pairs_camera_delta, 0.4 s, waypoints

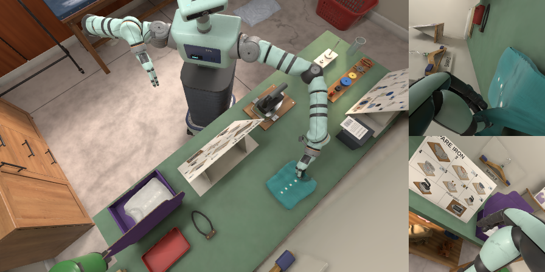R -231 -272 932, 7 41 91, 36 84 -40, 81, tips 13 -10 103, 18 89 104, 3 90 105. L 457 183 969, 24 76 60, 74 -55 39, 11, tips 13 -24 104, 18 -46 105, 4 -48 104. Base. Camera 1078, -5 -36 -93

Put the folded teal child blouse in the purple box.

R: position x=+0 y=+0 z=+0 rotation rx=+0.0 ry=+0.1 rz=+0.0 thumb thumb_x=+0 thumb_y=+0 thumb_z=+0 index index_x=+0 index_y=+0 index_z=+0 middle middle_x=+0 middle_y=+0 middle_z=+0 | L: position x=-23 y=-46 z=-146 rotation rx=+1.0 ry=+1.3 rz=+0.2 grip=-11 thumb thumb_x=+4 thumb_y=-30 thumb_z=-13 index index_x=-2 index_y=+21 index_z=-11 middle middle_x=+0 middle_y=+9 middle_z=-4 | base forward=+0 left=+0 turn_left=+0.0
